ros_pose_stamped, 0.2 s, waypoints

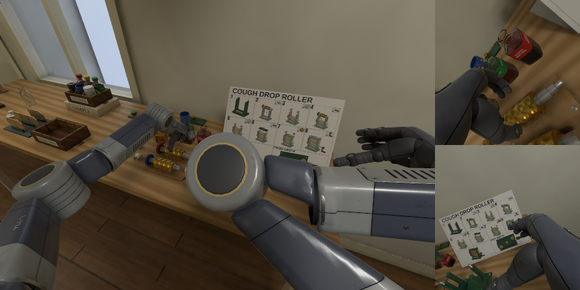R 422 -245 340, 58 58 -57, 71 -71 0, 96, tips 15 -12 123, 21 106 124, 4 106 125, -13 107 122, -28 104 102. L 743 195 79, 9 26 -96, -94 34 0, 54, tips 15 -12 124, 23 -82 125, 6 -82 125, -10 -40 66, -21 -39 59. Base. Camera 120 4 583, 78 3 -63, 4 -100 0
right_pose: {position: {x: 0.4220, y: -0.2448, z: 0.3403}, orientation: {x: -0.818, y: -0.340, z: -0.428, w: 0.177}}
right_gripper: {position: 0.0960}
right_thumb: {thumb_x: 0.0150, thumb_y: -0.0120, thumb_z: 0.1231}
right_index: {index_x: 0.0211, index_y: 0.1056, index_z: 0.1242}
right_middle: {middle_x: 0.0040, middle_y: 0.1063, middle_z: 0.1253}
right_ring: {ring_x: -0.0125, ring_y: 0.1067, ring_z: 0.1216}
right_little: {little_x: -0.0281, little_y: 0.1044, little_z: 0.1022}
left_pose: {position: {x: 0.7427, y: 0.1947, z: 0.0789}, orientation: {x: -0.567, y: 0.811, z: 0.082, w: 0.115}}
left_gripper: {position: 0.0545}
left_thumb: {thumb_x: 0.0145, thumb_y: -0.0123, thumb_z: 0.1243}
left_index: {index_x: 0.0232, index_y: -0.0819, index_z: 0.1249}
left_middle: {middle_x: 0.0058, middle_y: -0.0818, middle_z: 0.1254}
left_ring: {ring_x: -0.0097, ring_y: -0.0405, ring_z: 0.0664}
left_little: {little_x: -0.0213, little_y: -0.0392, little_z: 0.0593}
base: {forward: 0.0000, left: 0.0000, turn_left: 0.000}

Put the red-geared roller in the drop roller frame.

right_pose: {position: {x: 0.4222, y: -0.2447, z: 0.3403}, orientation: {x: -0.819, y: -0.340, z: -0.428, w: 0.177}}
left_pose: {position: {x: 0.7439, y: 0.1971, z: 0.0690}, orientation: {x: -0.567, y: 0.811, z: 0.082, w: 0.115}}
left_gripper: {position: 0.0548}
left_thumb: {thumb_x: 0.0146, thumb_y: -0.0120, thumb_z: 0.1243}
left_index: {index_x: 0.0232, index_y: -0.0820, index_z: 0.1249}
left_middle: {middle_x: 0.0058, middle_y: -0.0819, middle_z: 0.1254}
left_ring: {ring_x: -0.0097, ring_y: -0.0405, ring_z: 0.0665}
left_little: {little_x: -0.0210, little_y: -0.0392, little_z: 0.0593}
base: {forward: 0.0000, left: 0.0001, turn_left: 0.000}
